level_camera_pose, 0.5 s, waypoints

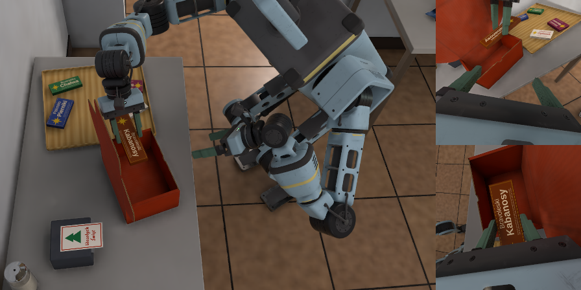R -126 1091 772, 20 88 -42, -91 1 -41, 50. L 85 1071 741, -82 57 11, 41 42 81, 110. Base. Camera 1221, 9 82 57, 99 -11 0
R469773443520588458409501459050 L521768435418557511541542581110 B500500500

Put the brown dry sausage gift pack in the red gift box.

R477773425520588457409501458046
